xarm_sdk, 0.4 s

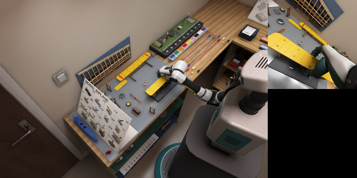R 436 -313 968, -1 -1 -100, 96 -26 -1, 51, tips 14 14 124, 23 80 125, 6 80 125, -10 43 56, -22 41 51. Base. Camera 176 503 2071, 30 -48 -82, -87 -49 -4
arm.set_servo_cartesian([436.1, -312.6, 967.9, -179.4, 0.7, 74.7])
arm.set_gripper_position(451)
arm.move_thumb(14.4, 14.2, 124.3)
arm.move_index(23.5, 80.0, 125.2)
arm.move_middle(6.4, 80.3, 125.1)
arm.move_ring(-10.0, 43.1, 55.8)
arm.move_little(-21.8, 41.4, 51.2)
base.move(0.0, 0.0, 0.0)

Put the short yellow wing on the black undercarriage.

arm.set_servo_cartesian([436.8, -312.7, 955.5, -179.5, 0.7, 74.7])
arm.set_gripper_position(320)
arm.move_thumb(15.9, 32.2, 121.3)
arm.move_index(22.8, 71.0, 124.3)
arm.move_middle(5.6, 72.2, 123.2)
arm.move_ring(-10.1, 43.4, 55.5)
arm.move_little(-21.2, 40.6, 51.9)
base.move(0.1, 0.0, 0.0)
